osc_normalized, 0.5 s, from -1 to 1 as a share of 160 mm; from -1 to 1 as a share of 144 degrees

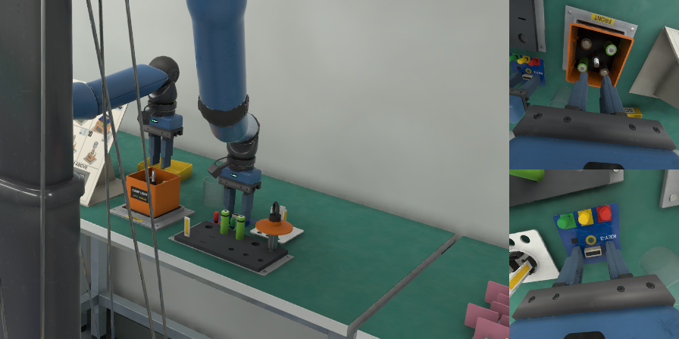R 503 -28 17, 0 0 -100, 3 100 0, 40. L 416 151 132, 0 0 -100, 0 100 0, 24. Base. Camera -966 -957 765, 80 49 -34, 54 -84 7

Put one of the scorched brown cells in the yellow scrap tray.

[-0.206, -0.066, 0.440, 0.000, 0.000, 0.000, 0.49, -0.045, 0.084, -0.111, 0.000, 0.001, 0.272, 0.49, 0.000, 0.000, 0.000]
